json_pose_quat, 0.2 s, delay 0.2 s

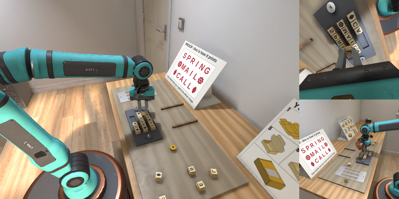R 436 119 912, 0 0 -100, -100 8 0, 19. Camera 424 -503 1419, 6 81 -58, 100 -9 -2
{"arm": {"position": [0.436, 0.119, 0.912], "rotation": [0.002, -0.679, 0.734, -0.001], "gripper": 0.019}}

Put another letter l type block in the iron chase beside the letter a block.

{"arm": {"position": [0.385, 0.099, 0.901], "rotation": [0.000, -0.785, 0.619, 0.001], "gripper": 0.013}}
